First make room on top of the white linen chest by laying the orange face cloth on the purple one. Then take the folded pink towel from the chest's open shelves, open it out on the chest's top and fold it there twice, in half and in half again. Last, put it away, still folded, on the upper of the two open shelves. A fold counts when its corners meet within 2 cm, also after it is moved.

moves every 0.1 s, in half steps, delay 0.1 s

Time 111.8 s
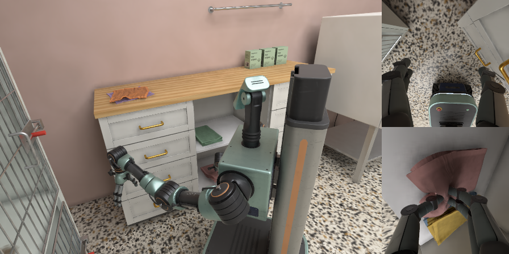C526 R534762588501585552466451580004t500489643i512511647m488509647e602685526 L404694465500600500541500591126t500575645i512426647m488426647e465662422

hold
hold
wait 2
R504494490498500500500
R509490474494500500500
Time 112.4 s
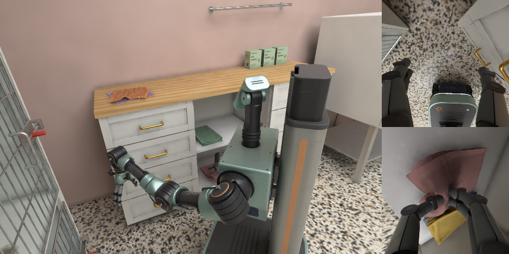C526 R534762587501585552466451581004t500489643i512511647m488509647e602684526 L404694465500600500541500591126t500575645i512426647m488426647e465662422

R515484452488498502500
R522478432484498502500
R526472415484496504500
R528468407486496506500
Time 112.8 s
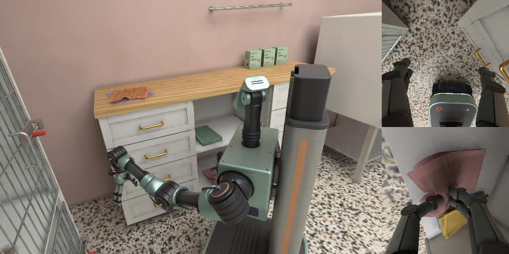C526 R539758573499590543465459584004t500489643i512511647m488509647e611675530 L404694465500600500541500591126t500575645i512426647m488426647e465662422

R526464405490498508500
R526462403494498508500
R524460405498498510500
R522458406502498512500
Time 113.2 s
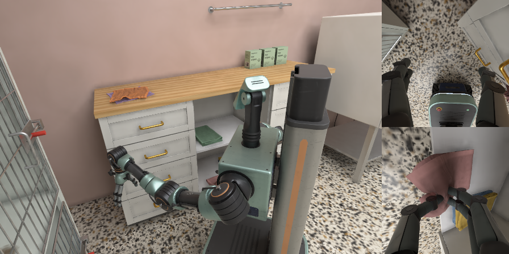C526 R545749550491592539466460585004t500489643i512511647m488509647e618658536 L404694465500600500541500591126t500575645i512426647m488426647e465662422

R518460412508498514500
R514462422512498514500
R509468448512500510500 L502498498
R507478468508500506500
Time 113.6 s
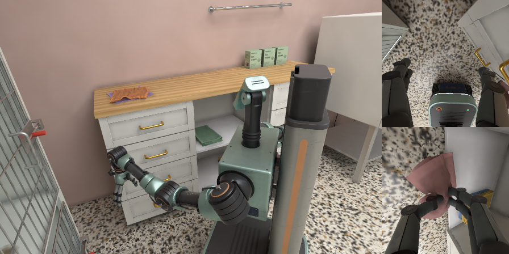C526 R547743536483588545469452582004t500489643i512511647m488509647e628659525 L404694465500600500541500591126t500575645i512426647m488426647e465662422

R504490484
hold
R500498500502500500500
hold
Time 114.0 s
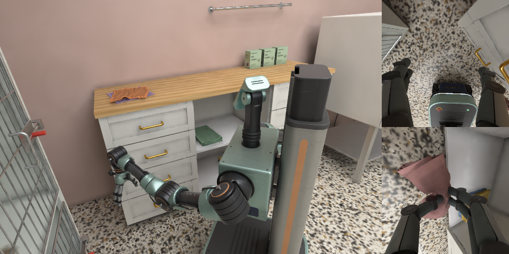C526 R548742534482587547469450581004t500489643i512511647m488509647e630660520 L404694465500600500541500591126t500575645i512426647m488426647e465662422

hold
hold
hold
R498498498
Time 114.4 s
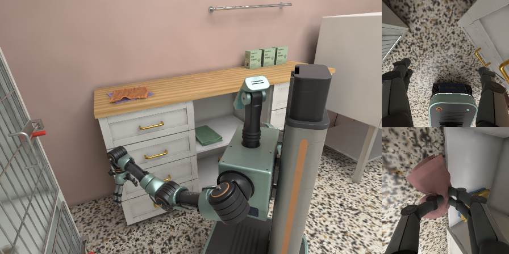C526 R548742535482586547469450581004t500489643i512511647m488509647e630660519 L404694465500600500541500591126t500575645i512426647m488426647e465662422

R498500498
hold
hold
hold
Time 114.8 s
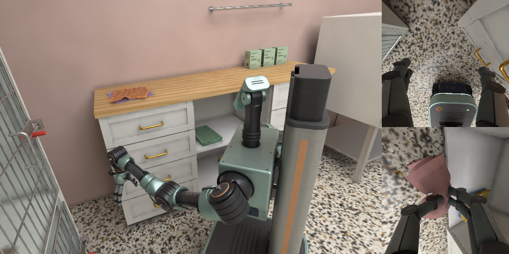C526 R547742534482586547469450581004t500489643i512511647m488509647e631661518 L404694465500600500541500591126t500575645i512426647m488426647e465662422

hold
hold
hold
hold
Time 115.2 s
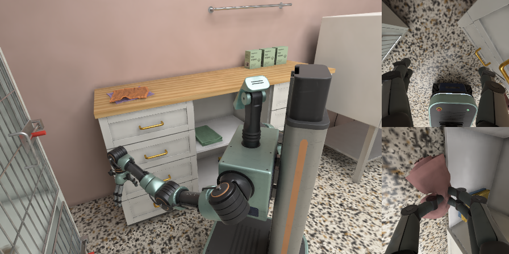C526 R547742534482586547469450581004t500489643i512511647m488509647e631661518 L404694465500600500541500591126t500575645i512426647m488426647e465662422

R500494498 L500494498
R500488498e498484510 L500488498e500490500
R500480500e498476508 L500480500e500482500
R500472500e500472500 L500472500e500472500
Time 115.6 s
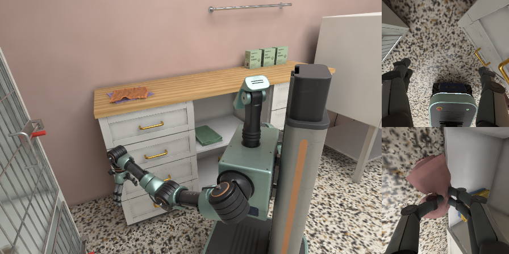C526 R547739534482587547469450581004t500489643i512511647m488509647e630659519 L404691465500600500541500591126t500575645i512426647m488426647e465660422

R500466500500500500500e500468498 L502468498e500468500
R500458500e500458502 L502460498e500462500
R502454500e498452508 L500454498e500458500
R502448498e496444520 L500448498e498454500
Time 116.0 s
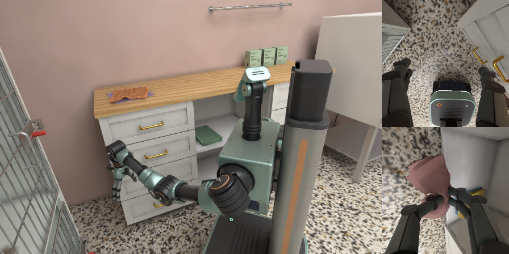C526 R547732534482587547469450581004t500489643i512511647m488509647e630650520 L404683465500600500541500591126t500575645i512426647m488426647e465652422

R500448498e496448516 L500450498e498456500
R500454500e498456508 L502454498e500458500
R500456500e500458500 L502456498e500458500
R500456500e502460496 L500458500e500458500
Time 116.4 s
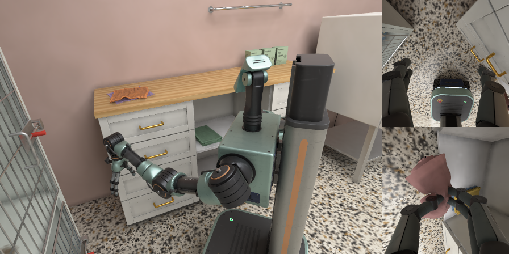C526 R547721534482587546469450581004t500489643i512511647m488509647e629639523 L404673465500600500541500591126t500575645i512426647m488426647e465642422

R500458500e502460496 L500460500e500458500
R500456498e500458500 L500456498e500458500
R502458498e500460498 L502458498e500460500
R502456498e500456502 L500456498e500458500
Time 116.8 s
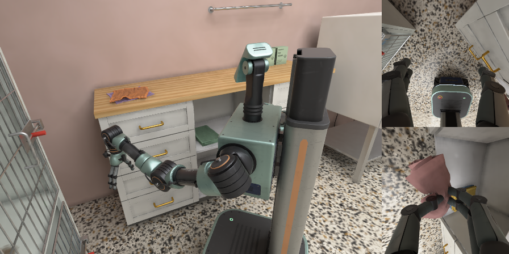C526 R547712534482587546469450581004t500489643i512511647m488509647e629631523 L404664465500600500541500591126t500575645i512426647m488426647e465633422

R500456500e500458500 L500458498e500460500
R500458500e502462494 L500460498e500460500
R500456500e500458498 L502456498e500458500
R500456498e500460498 L502456498e500458500
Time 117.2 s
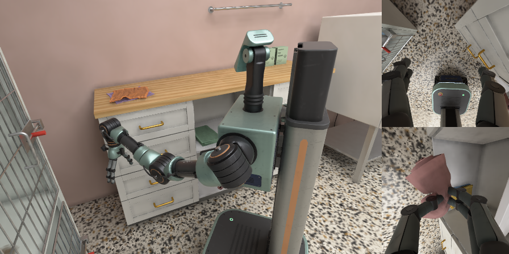C526 R547702534482587547469450581004t500489643i512511647m488509647e629621523 L404654465500600500541500591126t500575645i512426647m488426647e465624422

R500454498e498456504 L500454498e500458500
R500454498e500456502 L500456498e500458500
R502458498e500460498 L500458498e500460500
R502460500e502462496 L502460498e500460500
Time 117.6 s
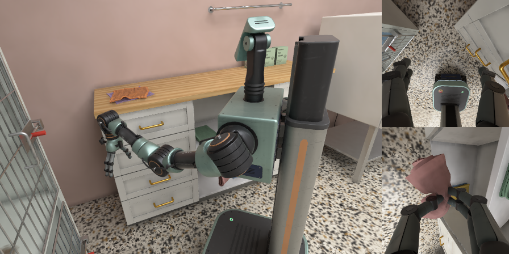C526 R547693534482587547469450581004t500489643i512511647m488509647e629612523 L404645465500600500541500591126t500575645i512426647m488426647e465615422

R500456500e500458500 L502456498e500458500
R500456498e500460496 L502456498e500458500
R500456498e500458502 L500456498e498458500
R500458500e500460500 L500458498e500458500
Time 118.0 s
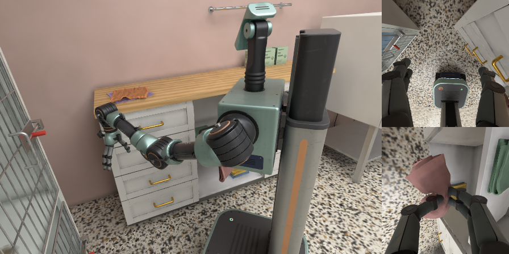C526 R547685534482587547469450581004t500489643i512511647m488509647e629603523 L404637465500600500541500591126t500575645i512426647m488426647e465607422

R500456500e500460498 L500458498e500458500
R502456498e502460496 L502458498e500458500
R502454498e500456502 L500456498e500456500
R500456498e500460498 L500456498e500458500
